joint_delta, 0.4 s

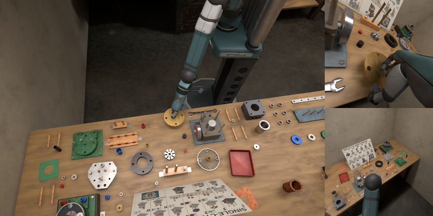R joints -58 47 110 -15 0, 346 483 42, 0 1 -100, 53 85 1, 27, tips 16 19 107, 16 76 108, 6 45 63. Torso joints 674. Base. Camera 412 1003 1014, 2 -49 -87, -100 -2 -1

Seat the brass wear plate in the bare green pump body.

R488391534575503485t502519494i503480491m500500500 B500500500
